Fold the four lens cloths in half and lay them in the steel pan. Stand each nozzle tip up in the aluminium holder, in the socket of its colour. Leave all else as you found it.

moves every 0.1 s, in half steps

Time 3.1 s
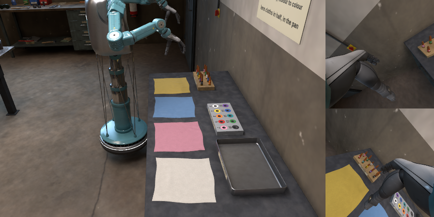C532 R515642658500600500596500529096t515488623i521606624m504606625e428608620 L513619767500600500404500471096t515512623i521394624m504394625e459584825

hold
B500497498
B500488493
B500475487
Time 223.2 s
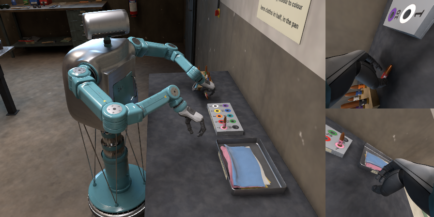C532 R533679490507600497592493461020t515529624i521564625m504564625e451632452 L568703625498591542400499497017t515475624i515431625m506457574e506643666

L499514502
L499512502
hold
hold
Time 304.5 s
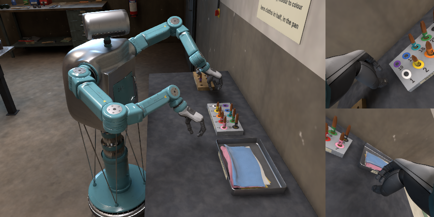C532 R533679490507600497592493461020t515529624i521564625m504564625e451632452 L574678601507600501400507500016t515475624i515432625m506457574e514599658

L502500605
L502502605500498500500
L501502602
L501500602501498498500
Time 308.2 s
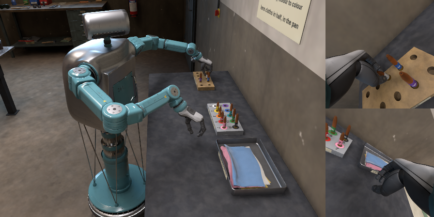C532 R533679490507600497592493461020t515529624i521564625m504564625e451632452 L575692684509600500400509497003t515468624i516442625m507457571e476634690

Lm500500497
Lm500500497
hold
Lm500500497
hold
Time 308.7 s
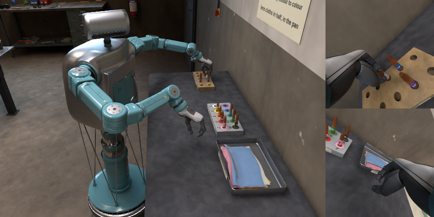C532 R533679490507600497592493461020t515529624i521564625m504564625e451632452 L575692684509600500400509497003t515467624i516442625m506457566e476634690

Lm500500497
L500500500
hold
Lm500499499
hold
L500492500
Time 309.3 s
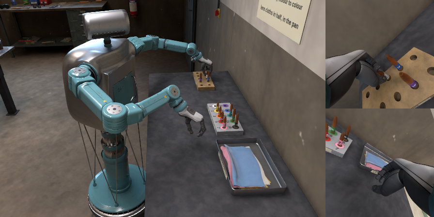C532 R533679490507600497592493461020t515529624i521564625m504564625e451632452 L575692684509600500400509497003t515467624i516442625m507456563e476634690

L500480500
L500470500
L500466500
L500466500
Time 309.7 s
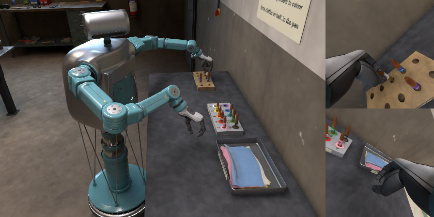C532 R533679490507600497592493461020t515529624i521564625m504564625e451632452 L575686684509600500400509497004t515467624i516442625m507456563e476634691

L500468500
L500476500t503485496
L500488500
hold
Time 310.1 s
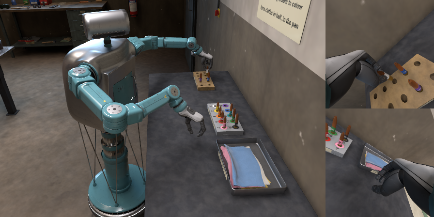C532 R533679490507600497592493461020t515529624i521564625m504564625e451632452 L576682684509600500400509497004t516467624i516441625m507456563e475634691

hold
L500476500
L500452500
L498442499
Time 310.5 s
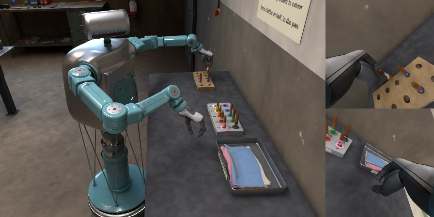C532 R533679490507600497592493461020t515529624i521564625m504564625e451632452 L575675684509600500400509497003t517467624i516441625m507456563e475634691

L500442496
L502448481
L502456463
L502470439
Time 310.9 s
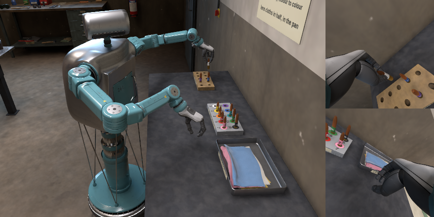C532 R533679490507600497592493461020t515529624i521564625m504564625e451632452 L576665678509600500400509497003t517467624i516441625m507456563e477632691

L502480419
L502492406
L501500399
L500504396
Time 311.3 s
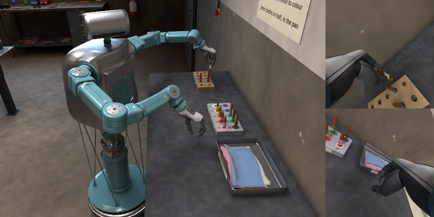C532 R533679490507600497592493461020t515529624i521564625m504564625e451632452 L576664658509600501400509497003t517467624i516441625m507456563e481626690

L500504396
L500504396
L500506396e555434468
L501506394e557438458
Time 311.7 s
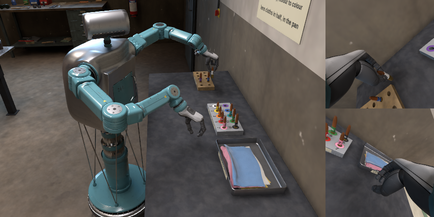C532 R533679490507600497592493461020t515529624i521564625m504564625e451632452 L576665635509600501400509497003t517467624i516441625m507456563e491613685

L501508394e559444450
L500520401499500502500
L499534407501500503500
L498542411501500503500
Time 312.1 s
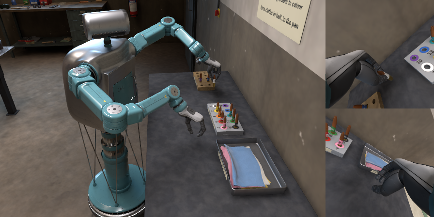C532 R533679490507600497592493461020t515529624i521564625m504564625e451632452 L575671614507600502400507497003t517467624i516441625m507456563e504602672

L497546412501500503500
L499548413501500503500e554486417
L500546416501500503500e551492409
L500538425e539496421
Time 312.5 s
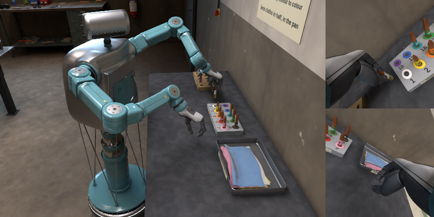C532 R533679490507600497592493461020t515529624i521564625m504564625e451632452 L575681596505600503400505497003t517467624i516441625m507456563e516599653

L501530436e529506438
L501528452
L502526463
L500518480
